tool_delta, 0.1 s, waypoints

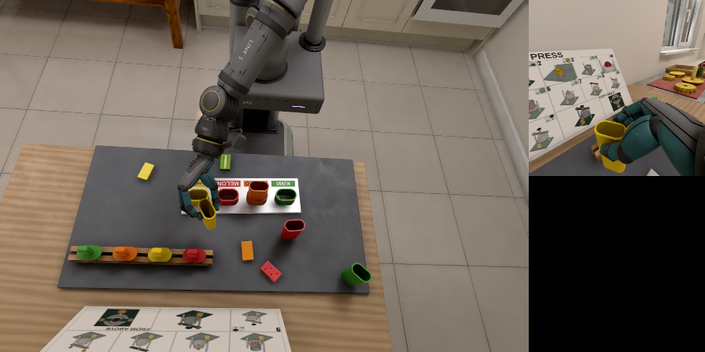R -57 638 227, 36 68 -64, -87 -1 -50, 22, tips 13 21 105, 20 56 105, 5 56 105. Base. Camera 782, 9 90 44, 100 -10 0

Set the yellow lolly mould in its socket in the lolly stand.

R489497474533502470486t500506499i500497499m500497499 B501501500
